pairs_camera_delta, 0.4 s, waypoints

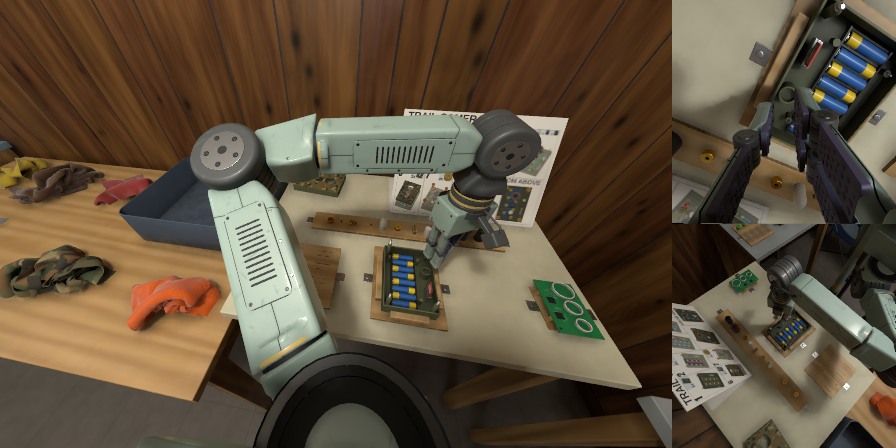R 220 64 477, 0 70 71, -95 22 -21, 17. Base. Camera 490, 0 -70 -71

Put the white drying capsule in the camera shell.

position x=+31 y=-70 z=+85 rotation rx=-0.1 ry=-31.4 rz=-31.9 grip=+9
